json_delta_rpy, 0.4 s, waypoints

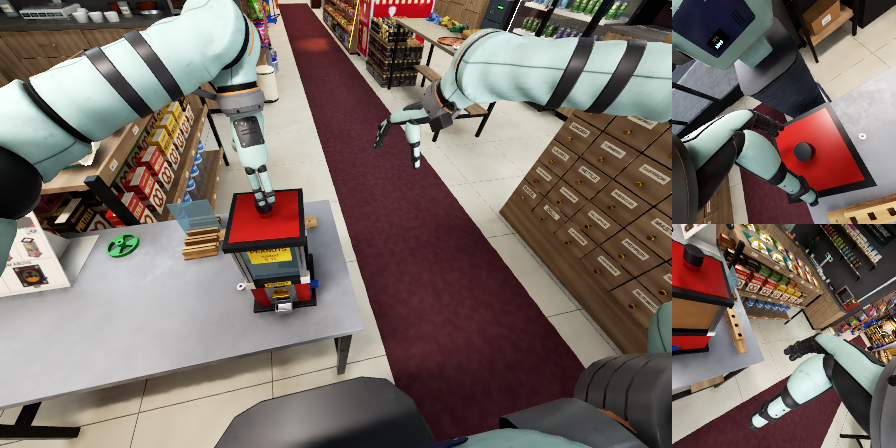R 510 -233 381, 0 0 -100, 87 50 0, 81, tips 13 -10 103, 18 89 104, 3 90 105. L 479 47 385, 34 10 -93, 90 26 36, 81, tips 13 10 103, 18 -89 104, 3 -89 105. Base. Head -12 45. Camera 109 -18 666, 64 -15 -76, -21 -98 1

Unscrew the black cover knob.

{"right": {"position": {"x": 0.1, "y": -0.1, "z": -0.1}, "thumb": {"thumb_x": 0.0, "thumb_y": 0.1, "thumb_z": 0.0}}, "left": {"position": {"x": -2.0, "y": -0.4, "z": -44.4}, "rotation": {"roll": 0.1, "pitch": 0.1, "yaw": -0.6}, "grip": 0.65, "thumb": {"thumb_x": 0.2, "thumb_y": -18.4, "thumb_z": 1.2}, "index": {"index_x": -0.1, "index_y": 18.8, "index_z": 1.2}, "middle": {"middle_x": 0.0, "middle_y": 18.5, "middle_z": 0.0}}, "head": {"pan": 0.1, "tilt": 0.0}}
